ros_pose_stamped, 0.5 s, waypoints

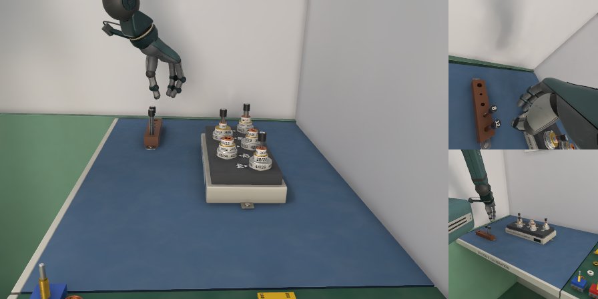R 622 145 135, 0 0 -100, 97 23 0, 25, tips 15 27 125, 24 67 125, 7 67 125. Camera 284 -807 356, 45 83 -34, 89 -46 5
pose: {position: {x: 0.6219, y: 0.1454, z: 0.1347}, orientation: {x: 0.620, y: 0.785, z: -0.001, w: 0.003}}
gripper: {position: 0.0248}
thumb: {thumb_x: 0.0145, thumb_y: 0.0269, thumb_z: 0.1246}
index: {index_x: 0.0240, index_y: 0.0665, index_z: 0.1254}
middle: {middle_x: 0.0069, middle_y: 0.0669, middle_z: 0.1252}

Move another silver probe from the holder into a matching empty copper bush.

pose: {position: {x: 0.6019, y: 0.1854, z: 0.1290}, orientation: {x: 0.593, y: 0.805, z: -0.001, w: 0.001}}
gripper: {position: 0.0249}
thumb: {thumb_x: 0.0147, thumb_y: 0.0268, thumb_z: 0.1246}
index: {index_x: 0.0240, index_y: 0.0666, index_z: 0.1254}
middle: {middle_x: 0.0069, middle_y: 0.0670, middle_z: 0.1251}
